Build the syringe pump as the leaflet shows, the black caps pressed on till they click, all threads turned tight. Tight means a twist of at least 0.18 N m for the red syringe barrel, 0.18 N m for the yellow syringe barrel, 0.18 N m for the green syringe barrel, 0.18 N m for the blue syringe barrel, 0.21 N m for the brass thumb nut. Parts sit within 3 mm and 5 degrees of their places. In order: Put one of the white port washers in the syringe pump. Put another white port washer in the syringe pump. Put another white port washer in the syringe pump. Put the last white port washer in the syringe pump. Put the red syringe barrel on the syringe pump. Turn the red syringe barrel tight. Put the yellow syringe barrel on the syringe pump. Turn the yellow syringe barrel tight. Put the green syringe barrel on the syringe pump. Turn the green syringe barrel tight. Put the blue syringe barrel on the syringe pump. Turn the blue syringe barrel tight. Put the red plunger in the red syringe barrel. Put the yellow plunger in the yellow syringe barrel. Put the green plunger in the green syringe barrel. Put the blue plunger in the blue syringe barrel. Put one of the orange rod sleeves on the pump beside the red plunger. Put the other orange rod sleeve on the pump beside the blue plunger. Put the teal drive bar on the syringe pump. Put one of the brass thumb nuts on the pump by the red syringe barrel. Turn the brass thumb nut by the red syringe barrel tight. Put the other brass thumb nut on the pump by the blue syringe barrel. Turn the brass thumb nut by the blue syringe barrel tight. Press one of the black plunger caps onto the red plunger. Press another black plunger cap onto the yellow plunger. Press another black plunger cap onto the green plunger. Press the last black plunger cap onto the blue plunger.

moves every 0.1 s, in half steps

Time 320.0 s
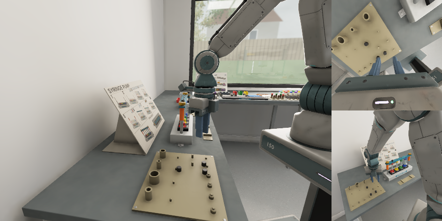C515 R530558376500600500565500576034e595437371

R505592473
R503582490
R501560498
R500538500
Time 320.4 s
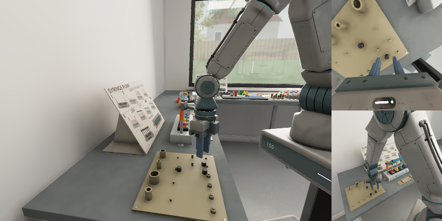C515 R531573374500600500567500575034e585443367

R500516500
hold
hold
hold
R500516500
